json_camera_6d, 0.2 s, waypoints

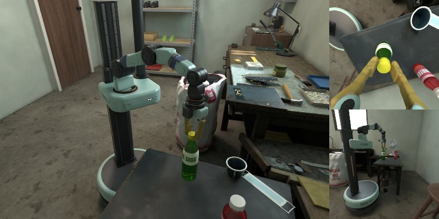R 106 90 755, 0 88 48, 62 38 -68, 30. Camera 1167, 0 -87 -49
{"arm": {"position": [0.106, 0.090, 0.755], "rotation": [0.781, -0.303, 0.546, 0.625, 0.375, -0.685], "gripper": 0.030}}

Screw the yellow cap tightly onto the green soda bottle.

{"arm": {"position": [0.107, 0.098, 0.757], "rotation": [0.967, -0.125, 0.220, 0.253, 0.473, -0.844], "gripper": 0.020}}
